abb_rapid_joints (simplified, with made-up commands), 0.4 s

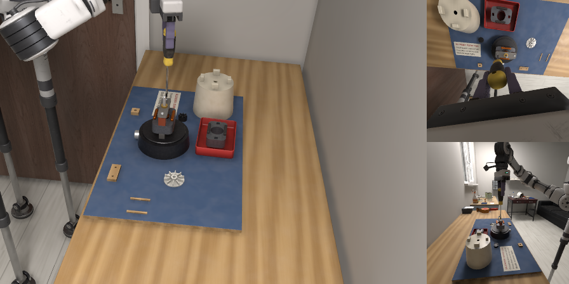R joints 51 108 -62 107 -63 109 -152, 645 50 321, 0 0 -100, 61 -79 0, 32. Torso joints 602. Base. Camera 1122 -900 827, -26 75 -61, 92 38 8
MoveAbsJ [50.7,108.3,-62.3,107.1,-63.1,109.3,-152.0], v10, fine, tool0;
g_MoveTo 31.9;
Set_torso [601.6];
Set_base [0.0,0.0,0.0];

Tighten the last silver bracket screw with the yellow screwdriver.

MoveAbsJ [51.6,109.7,-64.4,107.8,-62.3,106.9,-150.1], v30, fine, tool0;
g_MoveTo 22.3;
Set_torso [600.7];
Set_base [0.0,-0.3,0.0];
